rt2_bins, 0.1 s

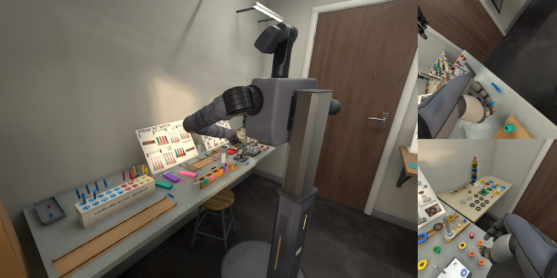R 459 -482 224, 37 21 -90, 50 -87 0, 5, tips 15 32 125, 15 61 125, 7 43 74, -10 40 66, -21 39 59. L 373 -134 48, 10 0 -99, 4 100 0, 0, tips 15 -37 124, 16 -57 126, 6 -44 71, -10 -41 63, -21 -40 57. Base. Camera -482 758 603, 77 -55 -32, -58 -81 1

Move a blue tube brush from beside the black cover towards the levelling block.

0 128 128 128 128 128 128 240 128 128 128 128 128 128 128 128 128 128 128 128 128 128 128 125 130 139 125 128 130 255 128 128 128 128 128 128 128 128 128 128 128 128 128 128 128 128 128 128
